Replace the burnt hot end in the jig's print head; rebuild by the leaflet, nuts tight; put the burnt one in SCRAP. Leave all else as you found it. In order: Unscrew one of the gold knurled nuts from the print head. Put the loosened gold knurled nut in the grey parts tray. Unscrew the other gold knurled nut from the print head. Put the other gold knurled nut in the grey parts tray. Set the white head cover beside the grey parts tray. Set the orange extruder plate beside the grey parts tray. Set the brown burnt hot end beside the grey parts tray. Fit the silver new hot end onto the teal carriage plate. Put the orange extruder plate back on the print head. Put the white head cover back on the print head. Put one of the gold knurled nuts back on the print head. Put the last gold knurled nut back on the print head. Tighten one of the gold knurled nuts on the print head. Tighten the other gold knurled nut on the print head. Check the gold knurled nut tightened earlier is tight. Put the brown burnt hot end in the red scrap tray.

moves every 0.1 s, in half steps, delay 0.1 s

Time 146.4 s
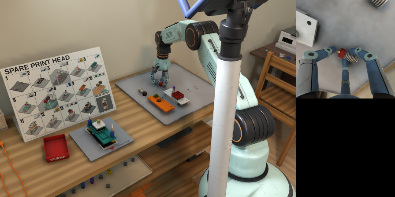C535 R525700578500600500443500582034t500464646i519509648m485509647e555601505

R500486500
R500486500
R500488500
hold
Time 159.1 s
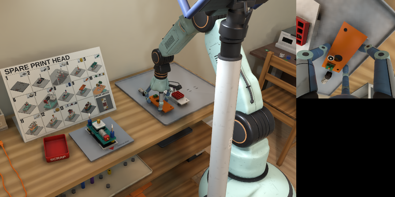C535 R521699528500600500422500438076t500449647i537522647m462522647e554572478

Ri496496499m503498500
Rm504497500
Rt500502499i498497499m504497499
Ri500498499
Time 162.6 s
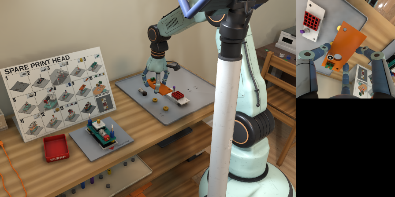C535 R514670520500600500422500438066t500450648i529520648m468519648e560561464

R427496432
R427500432500498500500
R427500432
R427500432
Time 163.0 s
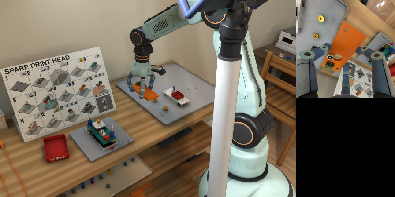C535 R498668505501600500422501437066t500450648i529520648m468519648e557561459

R425502430
R425500430
R427500432
R427500432
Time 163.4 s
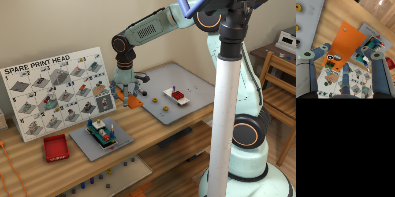C535 R482668489501600500422501437066t500450648i529520648m468519648e550562456

R427500432
R428500433
R430504435
R442516445
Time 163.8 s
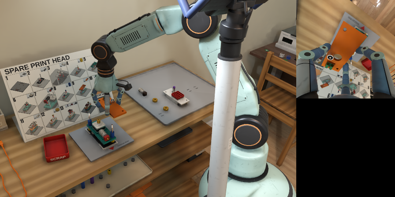C535 R466669474501600500422501437066t500450648i529520648m468519648e541566452

R458526460
R477528480
R493524496
R500514500
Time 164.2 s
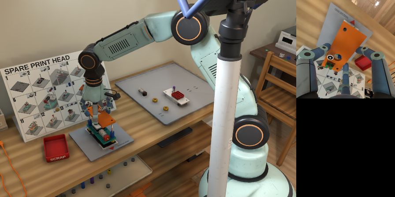C535 R458674467501600500422501437066t500450648i529520648m468519648e533571450

hold
hold
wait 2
R501502501501498501500
R503508500
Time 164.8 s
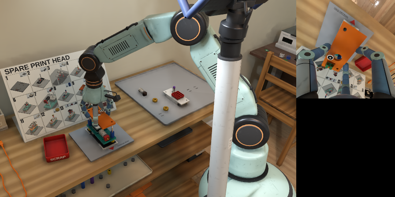C535 R458675467500600500422500437066t500450648i529520648m468519648e533571451

R501510499500498500500
R500512500
R500514500
R500512500
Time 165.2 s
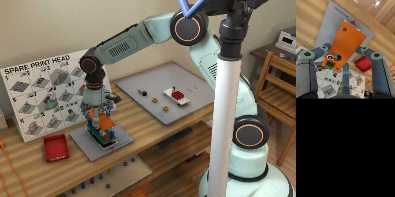C535 R458677467500600500423500436066t500450648i529520648m468519648e533571451

hold
hold
hold
R500504500
R500508500500502500500
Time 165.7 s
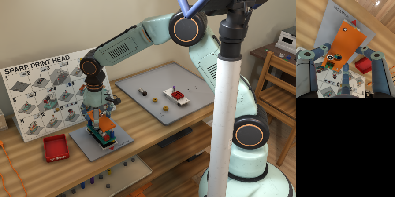C535 R458679467500600500423500436066t500450648i529520648m468519648e532572451

R500508500
R499502501
R499500501
R499500499
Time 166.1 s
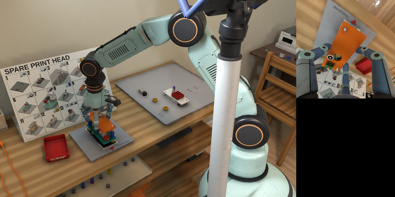C535 R458680467500600500423500437066t500450648i529520648m468519648e531572451

R500502497
hold
R503500497
R504500499
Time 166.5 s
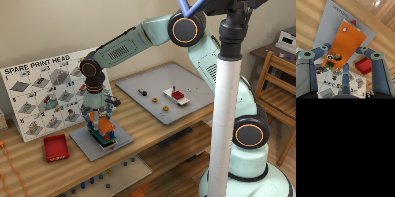C535 R458680466500600500423500437066t500450648i529520648m468519648e531573451

R504500501
R503500503
R500502503
R497502503
